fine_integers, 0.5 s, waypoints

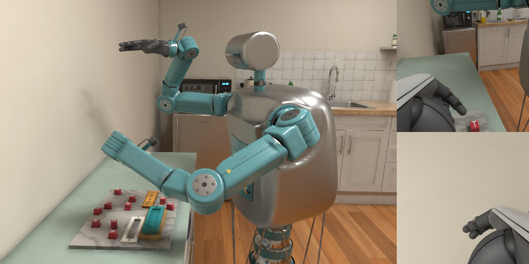R 482 -183 519, 66 74 -12, 75 -66 5, 96, tips 15 -12 123, 21 106 124, 4 106 125. L 423 14 105, -60 0 -80, 5 100 -4, 29, tips 15 -16 124, 16 -77 125, 6 -44 75. Base. Camera 548 998 490, -24 -94 -23, -97 24 1
48206,-18255,51910,-18295,-8747,-16674,9600,1502,-1202,12307,2122,10562,12426,404,10631,12533,42313,1371,10521,-764,-24935,290,2950,1534,-1575,12426,1555,-7699,12513,623,-4351,7459,0,0,0

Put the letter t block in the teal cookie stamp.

48171,-18234,51921,-18277,-8759,-16674,9600,1500,-1198,12309,2123,10560,12426,403,10630,12534,42486,-2041,6741,-3009,-25481,-834,2935,1526,-1590,12428,1578,-7741,12486,602,-4356,7501,-23,7,0
